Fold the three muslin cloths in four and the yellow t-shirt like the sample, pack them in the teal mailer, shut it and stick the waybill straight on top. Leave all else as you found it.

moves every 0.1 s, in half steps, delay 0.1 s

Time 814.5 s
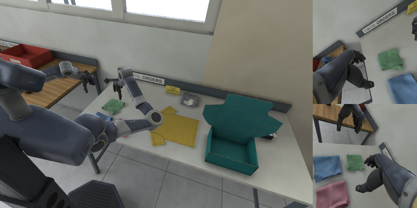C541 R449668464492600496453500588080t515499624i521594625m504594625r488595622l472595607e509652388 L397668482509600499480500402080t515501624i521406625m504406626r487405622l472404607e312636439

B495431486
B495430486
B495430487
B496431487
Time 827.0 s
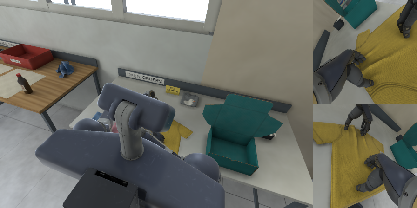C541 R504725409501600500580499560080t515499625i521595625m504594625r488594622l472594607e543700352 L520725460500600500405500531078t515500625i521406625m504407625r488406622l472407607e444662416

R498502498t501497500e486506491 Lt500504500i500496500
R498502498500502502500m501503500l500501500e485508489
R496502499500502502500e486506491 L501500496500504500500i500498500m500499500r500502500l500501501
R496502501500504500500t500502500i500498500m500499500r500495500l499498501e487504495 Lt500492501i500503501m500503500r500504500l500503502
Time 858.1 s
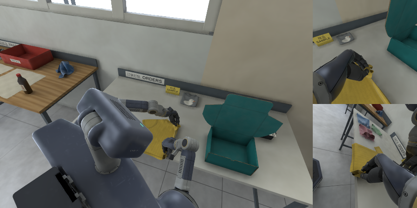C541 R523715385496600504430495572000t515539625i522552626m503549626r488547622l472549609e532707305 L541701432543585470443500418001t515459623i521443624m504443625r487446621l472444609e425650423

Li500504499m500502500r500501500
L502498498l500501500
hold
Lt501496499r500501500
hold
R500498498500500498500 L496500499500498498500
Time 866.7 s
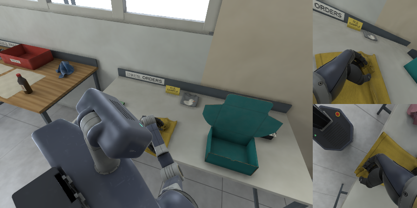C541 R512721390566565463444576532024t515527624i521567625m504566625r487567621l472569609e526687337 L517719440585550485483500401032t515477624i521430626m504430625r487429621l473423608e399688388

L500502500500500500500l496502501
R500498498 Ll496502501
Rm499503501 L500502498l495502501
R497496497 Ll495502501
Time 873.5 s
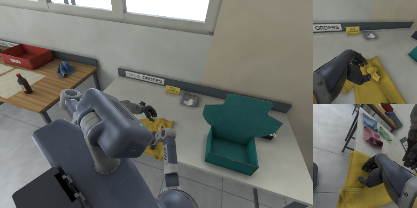C541 R498725403500600501423499564024t516527624i521566626m503566625r487567621l472569609e527702317 L503701444561576478466500406032t515477624i521430626m504430625r487429621l472427609e392640408

Le487572480
Le493576479
Rt500499500 L502498498e499578478
Le505580474
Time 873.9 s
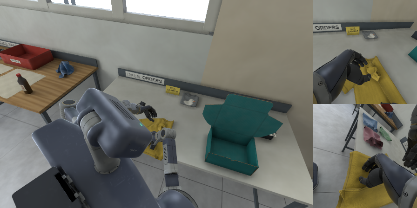C541 R498725403500600501423499564024t516527624i521566625m504566625r487567621l472569609e527702317 L503701444561576478466500406032t515477624i521430626m504430625r487429621l472427609e389652405

Le510580473
Le516580472
Ri500500501 Le522578471
L502498498e530576469
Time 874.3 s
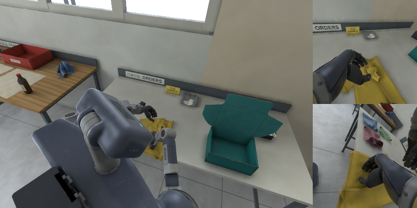C541 R498725403500600501423499564025t515527624i521567625m504566625r487567621l472569609e527702318 L503701444561576478466500406032t515477624i521430626m504430625r487429621l472427609e392674397

Rt500498500i500501500m500502500r500502500l500502500 Lt500501500i500499500m500499500r500499500l500499500e534572470
R501500496t500488500i500511500m500512500r500510500l500510500 L500498498502502502500t500509500i500491500m500490500r500490500l500491500e528548479
R501498496t500486500i501514500m500514500r500510500l500510500 L500496498503504503500t500518500i500482500m500484500r500486501l500482499e511516495
R501492496500502500500t500486500i501514500m500514500 L498494498505506505500t500524500i500476500m500477500r500479501l500478497
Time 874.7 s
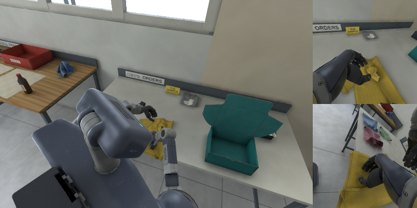C541 R498725403500600500423500564035t515522624i521571625m504572625r487572621l472574610e527702317 L503701445560577478465500406041t515481624i521425626m504425625r487424622l472422610e398684392

R501484496500504500500t500491500i500509500m500504500 L496492499506510507500t500524500i500477500m500479501r500479501l500481495
R502476498500504500500t500499500i500501500m500498500 L495488497508514507500m500484500r500482499
R502472498500504500500t500504500i499496500 L495486497508514508500l500495497
R503470497500504500500 L496486499508514510500r500496499l500498499
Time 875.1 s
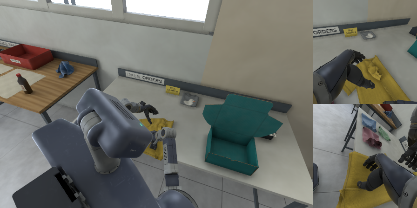C541 R499722403500600500425500566053t515512624i521581626m504579625r487577621l472579609e527702318 L502700445554581477458503409093t515508624i521399626m504400626r487400622l472400605e396680395

R505468497500504500500 L497488497508516510500
R507466494500504500500 L497488495508516508500
R507464494500504500500t500501500 L499486494508514508500
R509462494500510500500 L499486494510516508500
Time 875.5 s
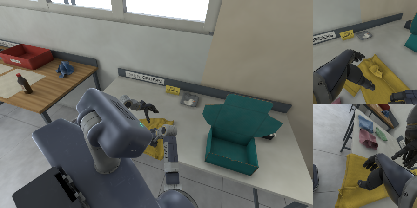C541 R500715402500600500427500568047t515516624i521577625m504577625r487577621l472579609e528700320 L501697444545586476447504415095t515508624i521398626m504399625r487398622l472399604e396675399

R515460493500518500500 L500486492514522507500
R528458490500524500500 L500486490517526504500e496482509
R542452485500528500500 L501484485519528504500
R557448479500532500500 L500484482519528504500
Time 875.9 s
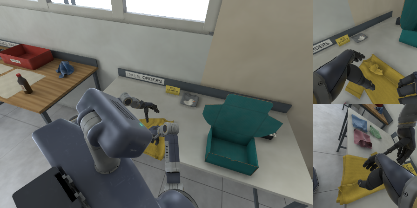C541 R505706401500600500438500578046t515517624i521577625m504577625r487577621l472579609e529700321 L501695443537590479433510426095t515508624i521398626m504399625r487398622l472399604e395671401

R567446479500532500500 L502484479519528504500
R575448477500532500500 L501486477519528502500
R579452477500532498500 L501488475517528502500
R577456477498532498500 L501492475517528502500
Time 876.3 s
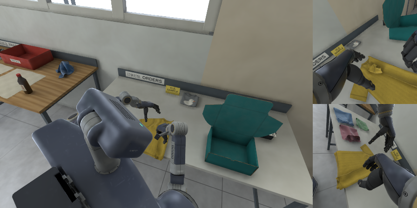C541 R520695396500600501459499591046t515517624i521577625m504577625r487577621l472579609e533699321 L501692439531594485419518444095t515508624i521398626m504399625r487398622l472399604e395670401

R573462478498532500500 L503494475518530500500e498496500
R569466481500532500500 L504498472516530499500
R570470483500532500500 L506500472515530495500
R570474483500532500500 L510502469512532491500
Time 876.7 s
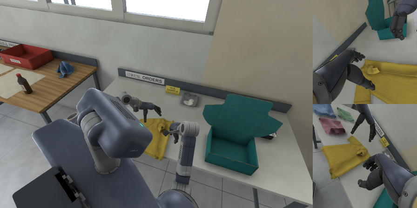C541 R536686392500600500483500598046t515517624i521577625m504577625r487577621l472579609e537697323 L501691434528595491409524467095t515508624i521398626m504399625r487398622l472399604e394671400

R570474485500532498500 L513506464512532491500
R572476484500532498500 L516510462514532491500
R573480486500532500500 L520510459514534491500
R569482487500532500500 L520510461512532491500e514516499
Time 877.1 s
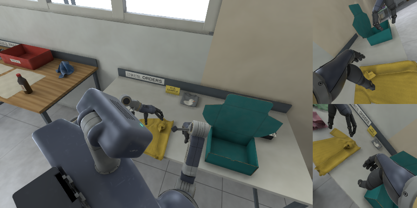C541 R552681389500600500507500600046t515517624i521577625m504577625r487577621l472579609e542694324 L504693427533594493406533493095t515508624i521398626m504399625r487398622l472399604e397677398

R563486488500528500500 L519512463511526494500
R549490491500522500500 L514510470509520494500
R535494492500516498500 L511508477505516495500
R521496493500508498500 L507504486503510497500
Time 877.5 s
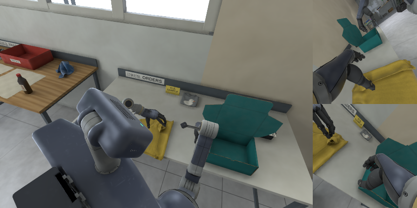C541 R563679388499600500525500597046t515517624i521577625m504577625r487577621l472579609e545692324 L508695421536593494408537511095t515508624i521398626m504399625r487398622l472399604e399680398

hold
hold
hold
hold
hold
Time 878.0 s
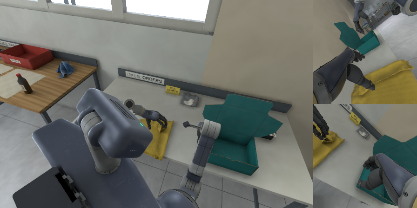C541 R566679387500600500528500596046t515517624i521577625m504577625r487577621l472579609e545692324 L509696419537593493409538516095t515508624i521398626m504399625r487398622l472399604e400681398

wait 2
B500500501
B500499507
B500498518
B500496530
B499495541
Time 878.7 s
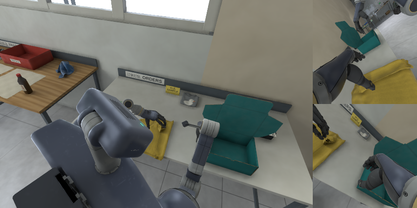C541 R564679389500600500526500597046t515517624i521577625m504577625r487577621l472579609e545692326 L506696420537593494408538514095t515508624i521398626m504399625r487398622l472399604e398681396

B499494551
B499493560
B500492567
L500500498 B500491572
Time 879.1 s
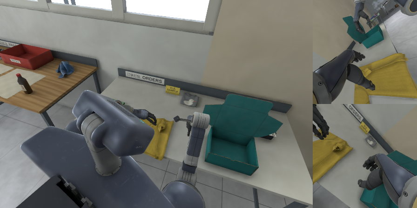C541 R551679401500600500511500599046t515517624i521577625m504577625r487577621l472579609e542692336 L489696423538593500407538500095t515508624i521398626m504399625r487398622l472399604e386681382

B499491575
B499491576
B499491576
B500491573
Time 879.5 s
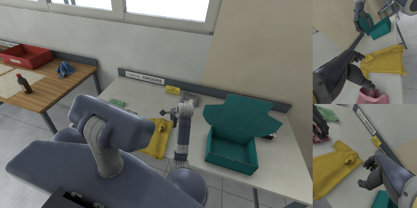C541 R529679415500600500489500599046t515517624i521577625m504577625r487577621l472579609e535692350 L464696423537593509410538479095t515508624i521398626m504399625r487398622l472399604e372681360

B500492568
B499493562
B499494554
B500495544
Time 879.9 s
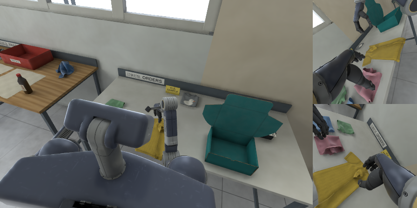C541 R504679424500600500466500594046t515517624i521577625m504577625r487577621l472579609e524692362 L439696416534593517417538459095t515508624i521398626m504399625r487398622l472399604e364681332

B500496534
B499497522
B500498510
hold
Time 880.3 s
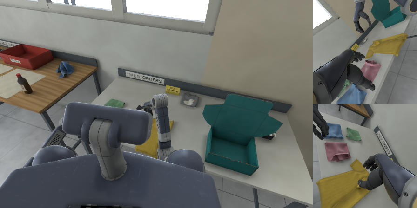C541 R493679426500600500458500591046t515517624i521577625m504577625r487577621l472579609e520692366 L429696412532593520421538451095t515508624i521398626m504399625r487398622l472399604e362681323

hold
hold
hold
R500500500 L509498494
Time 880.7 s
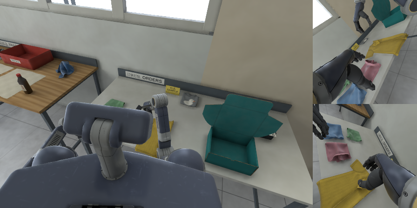C541 R494679426500600500458500591046t515517624i521577625m504577625r487577621l472579609e520692366 L429696412532593520421538451095t515508624i521398626m504399625r487398622l472399604e363681324

R499504504 L518500488502502498500
R496508509500502500500 L527502484
R495512513 L535502480503504495500
R493514516500504500500 L540504477503506495500
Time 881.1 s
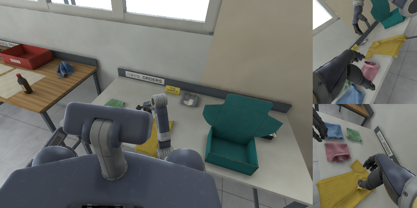C541 R493680428500600500458500591046t515517624i521577625m504577625r487577621l472579609e520692366 L434697410534592520421539453095t515508624i521398626m504399625r487398622l472399604e364683322

R494516518 L544506476503506493500
R492516518502504502500 L544510476503504493500e514518491
R492516518 L542510476503504493500e514516489
R491518516500504500500 L540512477503506493500e516520490
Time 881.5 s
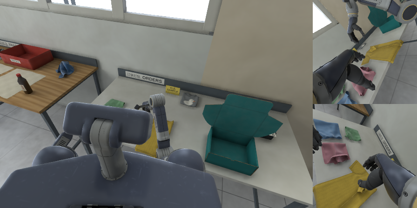C541 R491684433500600500461500592046t515517624i521577625m504577625r487577621l472579609e519692365 L443699405539590521422544457095t515508624i521398626m504399625r487398622l472399604e367687320

R493518516 L540514479503506495500e519522492
R493518516500504500500 L539514481503504495500e519522492
R493518516 L537514482505504493500e518520490
R493518516502504500500 L535516482505506493500e520520489
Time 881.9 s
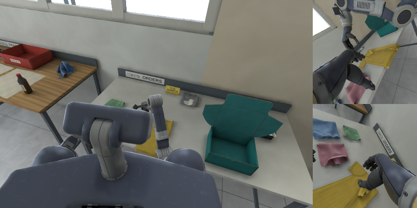C541 R489688437500600499463501593046t515517624i521577625m504577625r487577621l472579609e519693365 L451702401544587521422549461095t515508624i521398626m504399625r487398622l472399604e372692318

R493518516 L533518483503506493500
R493520516500504502500 L532520485503504493500
R493520516500504502500 L530520485503504495500
R495518513 L530520485503506495500
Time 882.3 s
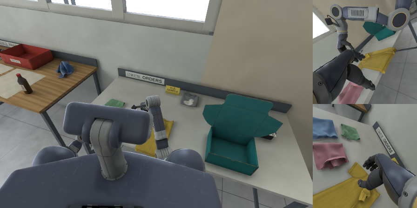C541 R487692441500600499466500594046t515517624i521577625m504577625r487577621l472579609e518693364 L458706398549584522423554465095t515508624i521398626m504399625r487398622l472399604e376696315

R493518514502504500500 L528520488503506493500
R493520514 L524522489503504493500
R494520511500504500500 L524522489503504493500
R495520513 L522522489503506495500
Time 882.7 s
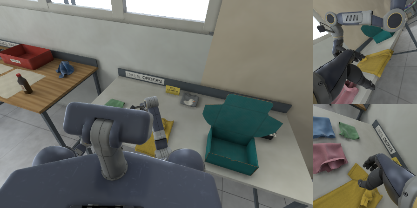C541 R485696444500600500468500595046t515517624i521577625m504577625r487577621l472579609e518693364 L463710396553582521424557468095t515508624i521398626m504399625r487398622l472399604e380699313

R495520513500504500500 L521524491503506495500
R495520513 L519524492503506493500
R492518512502502502500 L517524492503504493500
R494520511502502502500 L517524492503504495500
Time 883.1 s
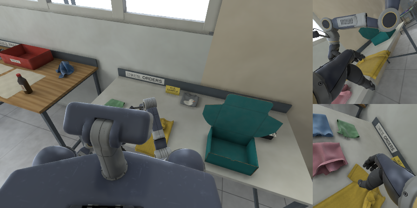C541 R484701447500600499470501595046t515517624i521577625m504577625r487577621l472579609e517693364 L468716394558579521426562473095t515508624i521398626m504399625r487398622l472399604e385702311

R494522511500502500500 L515526495503504497500
R495522513 L515534501502502498500
R493520514 L514538507
R493522514 L517534511
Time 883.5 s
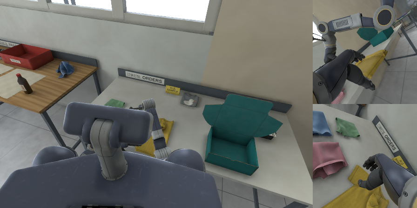C541 R482706450500600500471500596046t515517624i521577625m504577625r487577621l472579609e517693364 L471722394561577521427564476095t515508624i521398626m504399625r487398622l472399604e389704310

R494522511 L517526513
R496524509 L524516515
R496524509 L529506518e514506528
R497524507 L533502519
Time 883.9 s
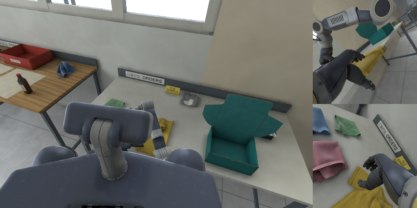C541 R481711453500600500471500596046t515517624i521577625m504577625r487577621l472579609e516693364 L475728397561576520428565476095t515508624i521398626m504399625r487398622l472399604e394707313

R498524502 L535500519
R500526500 L539498518
R502524498 L537496519
R502522498 L525490511
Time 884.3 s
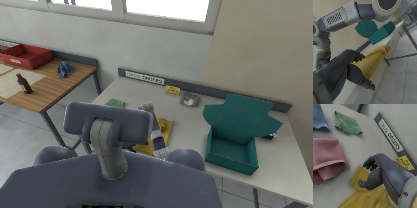C541 R480718455500600500471500596046t515517624i521577625m504577625r487577621l472579609e516694362 L484728402561577520427564476095t515508624i521398626m504399625r487398622l472399604e397708322

R502520498 L509486502
R500516498 L502482498
R500510498 L499482496
L499488496
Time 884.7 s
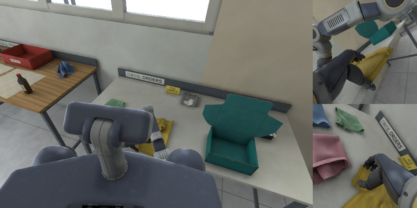C541 R480722455500600500471500596046t515517624i521577625m504577625r487577621l472579609e517695361 L486725403561576520428564476096t516510624i521398626m504399625r487398622l472399604e397707323

R502500500 Lt498498501
L502498498
hold
Lt498497501
Lt499493501i500503500m500505500r500506500l500504502
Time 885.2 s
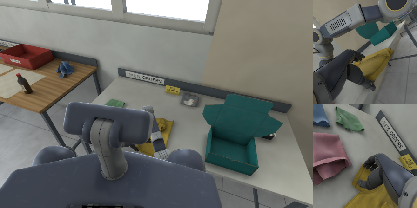C541 R480723455500600500471500596046t515517624i521577625m504577625r487577621l472579609e517695361 L486724403561576521428564476096t516509624i521398626m504399625r487398622l472399604e396707323

R500504498 L498498498t499487501i500509500m500512500r500512500l500510504
R500508498 L497496497i500510500r500512500
R502510498 L497494497t499490500i500509499m500512500r500512500l500508503
R502508498 L497494497t498491499i500510500m500506500r500505500l500508502
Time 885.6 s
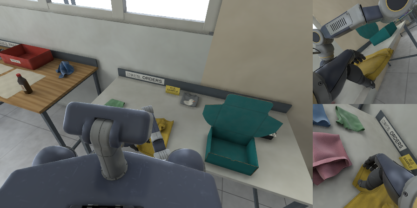C541 R480724455500600500471500596046t515517624i521577625m504577625r487577621l472579609e517695361 L486724403561577521427564476080t517503625i521407626m504408625r487408622l472407608e396707323

R502508498 L498494498t498490500i500509500m500505500r500505500l500507501
R502508498 L498494498t498489500i500505500m500505500r500504500
L495494497t497495500i500503500m500504500
Ri500499500 L495496497t497495500
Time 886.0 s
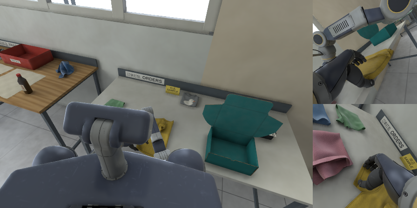C541 R480725455500600500471500596046t515517624i521577625m504577625r487577621l472579609e517695361 L485723403561576521428564475065t518497625i521417626m504416626r487415622l472416609e396707322

L497496497t497495500
L497496497
Ri501499500 L495496497t498495500
L495494497t498499500i500501500m500501500r500503500l500502500
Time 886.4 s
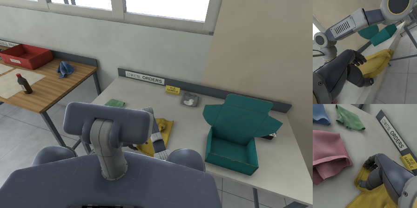C541 R480725455500600500471500596046t515517624i521577625m504577625r487577621l472579609e517696361 L484723402561576521428565476059t517492625i521418626m504418626r487417622l472416609e396707321

L495494497t498495500i500504500m500503500r500507500l500507500e489496505
Lt499489499i500506499m500504499r500507500
L498498498t499486499i500508499m500505499r500505500l500505500
Rt499501500i500499500 Lt498499500i500496500m500498500r500495500l500494500
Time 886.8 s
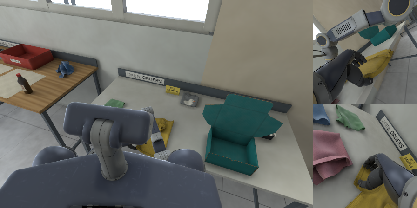C541 R480725455500600500471500596046t515517624i521577625m504577625r487577621l472579609e517696361 L483722402561576521428564476053t517489625i521422626m504421625r487423622l472421609e394706321

hold
Lt496504500
Lt496503500i500498500m500498500
Ri499499500m499499500 Lt497500500i500501500m500501500r500501500l500501500
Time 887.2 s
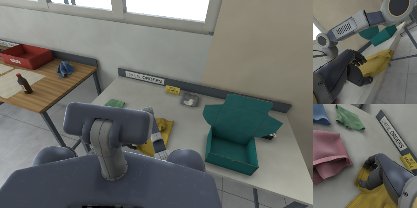C541 R480725455500600500471500596045t515517624i521577625m504577625r487577621l472579609e517696361 L483722402561576521428564476054t516488625i521418626m504419625r487418622l473416609e394706321

Rt500509500i500491500m500491500r500491500l500491500 Lt498490500i500510500m500510500r500510500l500510500
Rt500512500i500488500m500488500r500488500l500488500 L498502498t499488500i500512500m500512500r500512500l500512500
Rt501512500i500488500m500488500r500488500l500489500 L497504497i500512500m500512500r500512500l500512500
Rt501503500i500498500m500499500r500495500 L500504498t498488499i500508500m500510500r500507500l500510500
Rt501507498i500496499m500499499r500495500l501495500 L500502498t498487499i500506500m500505500r500506500l500505500
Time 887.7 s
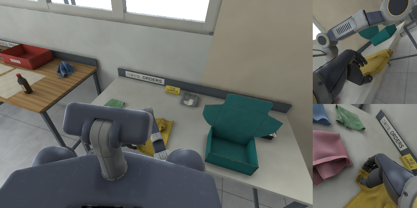C541 R480725455500600500471500596024t515527624i521566625m504566625r487566621l472568609e517696361 L482722401561577521427564475038t517482625i521429626m504430625r487429622l473427609e394706321

Rt501511497i500494498m500497499r500495500l501495500 L498502498t498497499i500502500m500501500r500506500l500506500
L498502498t498492498i500504499m500501499r500507500l500506500
L498502498t498488497i500507498m500504499r500507500l500507500
Rl500499500 L498502498t498487497i500508498m500505499
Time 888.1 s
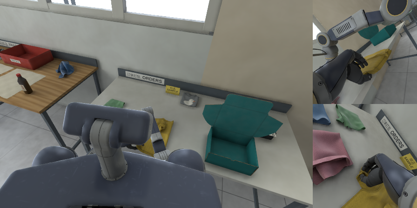C541 R480725455500600500471500596011t516536622i521560624m504563624r487561621l473563609e517696361 L481723401561577520427564475027t518477625i521435625m504434625r487437622l473435609e394707320

Rt500503499i500498500m500499500r500499500l500499500 L497502497i500505499
L497502497t497490498i500503500l500501500
Rt500502500r500499500l500499500 L498502498m500502500r500501500l500501500
Rr500499500l500499500 L500502498t497493499i500502500r500502500l500502500
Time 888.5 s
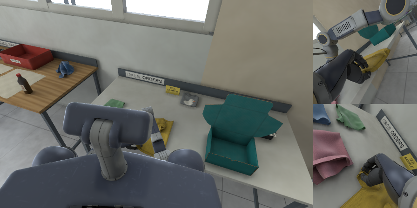C541 R480726455500600500471500596006t516539621i521559624m504561624r487559621l473561609e517696361 L480724401561577520427564476012t519468623i521442624m504439624r487442622l473440609e394707319

Rt500499501i500500501r500499500l500498500 L498502498t496502501i500494501m500497501r500494500l500494500
Rt500497501i500501501m500500501r500498500 Lt495503502
Rt500496501 Lt495505502
Rl500499500 Lt495503501
